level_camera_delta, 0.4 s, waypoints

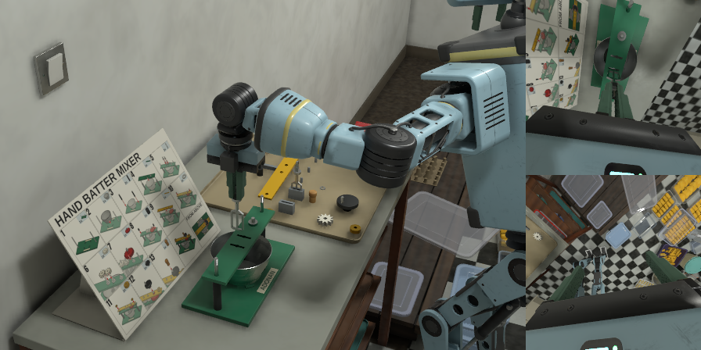R 676 721 2005, 0 100 0, 77 0 64, 110. L -51 819 1227, 0 100 1, 93 1 -38, 7. Base. Camera 1067, 0 53 85, 100 -1 0

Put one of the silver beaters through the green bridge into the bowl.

R500500500500500500500 L501521495500500500493 B500500500
